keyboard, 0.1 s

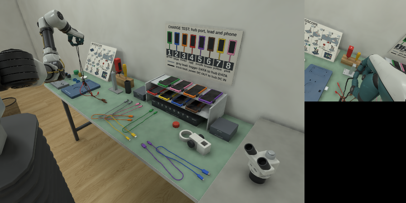R -487 292 1173, -20 95 23, 76 0 65, 0, tips 17 38 106, 19 51 108, 7 45 63, -10 43 56, -22 42 51. Base. Camera 1442, -2 52 85, 100 4 0

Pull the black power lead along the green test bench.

> a10 f22 s2
